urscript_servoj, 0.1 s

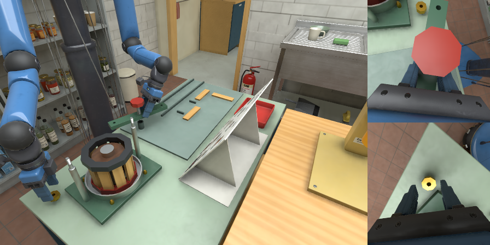R joints 11 29 55 0 -84 -78, 588 -318 849, 0 0 -100, -92 39 0, 50. L joints 0 -3 99 33 -95 94, 420 96 889, 1 -54 -84, -100 -2 0, 40. Torso joints 781. Base. Camera 1174 -204 1420, -66 45 -60, 57 82 -1
servoj([0.1990, 0.5015, 0.9591, -0.0016, -1.4607, -1.3642]) # right
rq_move(118) # right
servoj([0.0000, -0.0531, 1.7315, 0.5699, -1.6497, 1.6438]) # left
rq_move(147) # left
set_torso([0.781])
set_base([0.000, 0.000, 0.0000])

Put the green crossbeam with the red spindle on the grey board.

servoj([0.1993, 0.4987, 0.9640, -0.0016, -1.4622, -1.3645]) # right
servoj([0.0038, -0.0559, 1.7212, 0.5707, -1.6413, 1.6320]) # left
rq_move(200) # left
set_base([0.000, 0.000, 0.0002])
